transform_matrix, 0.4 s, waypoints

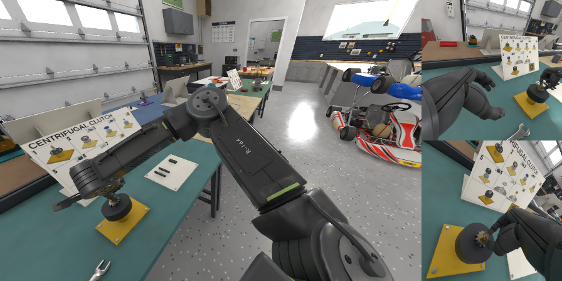R 548 -11 126, 1 0 -100, 99 -12 1, 3, tips 9 29 103, 13 52 105, 6 36 57, -9 34 52, -18 33 47. L 432 229 203, 19 -72 -67, -97 -26 0, 46, tips 13 -10 105, 20 -68 105, 5 -69 106, -8 -33 55, -18 -33 50. Base. Camera 119 -61 539, 63 -55 -55, -66 -75 0
right matrix: 0.122 0.993 0.007 0.548 0.993 -0.122 0.002 -0.011 0.003 0.007 -1.000 0.126; gripper: 0.003; thumb: 0.009 0.029 0.103; index: 0.013 0.052 0.105; middle: 0.006 0.036 0.057; ring: -0.009 0.034 0.052; little: -0.018 0.033 0.047
left matrix: 0.174 -0.966 0.193 0.432 -0.648 -0.260 -0.716 0.229 0.741 0.000 -0.671 0.203; gripper: 0.046; thumb: 0.013 -0.010 0.105; index: 0.020 -0.068 0.105; middle: 0.005 -0.069 0.106; ring: -0.008 -0.033 0.055; little: -0.018 -0.033 0.050
base: 0.000 0.000 0.000

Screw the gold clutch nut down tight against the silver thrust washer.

right matrix: 0.118 0.993 0.002 0.548 0.993 -0.118 -0.001 -0.006 -0.001 0.002 -1.000 0.125; gripper: 0.017; thumb: 0.013 0.019 0.104; index: 0.013 0.059 0.105; middle: 0.005 0.037 0.062; ring: -0.009 0.034 0.054; little: -0.018 0.033 0.048
left matrix: 0.174 -0.966 0.193 0.432 -0.647 -0.260 -0.717 0.231 0.743 0.000 -0.670 0.202; thumb: 0.012 -0.010 0.105; index: 0.020 -0.069 0.105; little: -0.017 -0.032 0.050
